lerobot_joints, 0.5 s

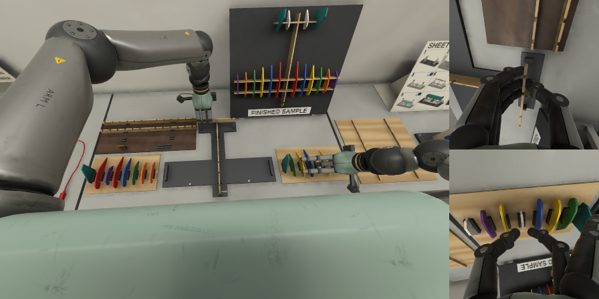R joints 89 104 -123 129 -39 -18 11, 341 -413 55, 34 14 -93, -5 99 14, 12, tips 0 -16 145, 23 101 130, 0 14 146, -23 102 130. L joints 91 4 -118 61 -71 22 -32, 573 52 73, -17 0 -99, 99 0 -17, 0, tips 0 9 144, 23 -7 147, 0 -7 146, -23 -7 146. Torso joints 743. Base. Camera 117 -6 682, 45 -3 -89, -6 -100 0
{"right_j1.pos": 89.2, "right_j2.pos": 103.7, "right_j3.pos": -123.4, "right_j4.pos": 128.8, "right_j5.pos": -39.3, "right_j6.pos": -18.0, "right_j7.pos": 11.0, "right_grip.pos": 10, "right_thumb_x.pos": 0.0, "right_thumb_y.pos": -16.1, "right_thumb_z.pos": 144.6, "right_index_x.pos": 23.0, "right_index_y.pos": 101.4, "right_index_z.pos": 130.3, "right_middle_x.pos": 0.0, "right_middle_y.pos": 13.6, "right_middle_z.pos": 146.3, "right_ring_x.pos": -23.0, "right_ring_y.pos": 102.0, "right_ring_z.pos": 129.8, "left_j1.pos": 91.1, "left_j2.pos": 3.7, "left_j3.pos": -117.8, "left_j4.pos": 61.1, "left_j5.pos": -71.0, "left_j6.pos": 22.4, "left_j7.pos": -31.8, "left_grip.pos": 0, "left_thumb_x.pos": 0.0, "left_thumb_y.pos": 8.8, "left_thumb_z.pos": 144.2, "left_index_x.pos": 23.0, "left_index_y.pos": -6.8, "left_index_z.pos": 146.6, "left_middle_x.pos": 0.0, "left_middle_y.pos": -7.2, "left_middle_z.pos": 146.1, "left_ring_x.pos": -23.0, "left_ring_y.pos": -7.3, "left_ring_z.pos": 146.4, "t1.pos": 742.6, "forward.pos": 0.0, "left.pos": 0.0, "turn_left.pos": 0.0}

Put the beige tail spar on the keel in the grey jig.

{"right_j1.pos": 89.2, "right_j2.pos": 103.7, "right_j3.pos": -123.4, "right_j4.pos": 128.8, "right_j5.pos": -39.3, "right_j6.pos": -17.9, "right_j7.pos": 10.9, "right_grip.pos": 10, "right_thumb_x.pos": 0.0, "right_thumb_y.pos": -16.6, "right_thumb_z.pos": 144.9, "right_index_x.pos": 23.0, "right_index_y.pos": 102.9, "right_index_z.pos": 128.8, "right_middle_x.pos": 0.0, "right_middle_y.pos": 13.9, "right_middle_z.pos": 146.4, "right_ring_x.pos": -23.0, "right_ring_y.pos": 102.9, "right_ring_z.pos": 128.9, "left_j1.pos": 90.5, "left_j2.pos": 6.2, "left_j3.pos": -116.7, "left_j4.pos": 65.5, "left_j5.pos": -68.6, "left_j6.pos": 17.7, "left_j7.pos": -29.0, "left_grip.pos": 0, "left_thumb_x.pos": 0.0, "left_thumb_y.pos": -11.0, "left_thumb_z.pos": 133.2, "left_index_x.pos": 23.0, "left_index_y.pos": 5.2, "left_index_z.pos": 141.5, "left_middle_x.pos": 0.0, "left_middle_y.pos": 3.8, "left_middle_z.pos": 141.4, "left_ring_x.pos": -23.0, "left_ring_y.pos": 4.5, "left_ring_z.pos": 141.4, "t1.pos": 742.6, "forward.pos": 0.0, "left.pos": 0.0, "turn_left.pos": 0.0}
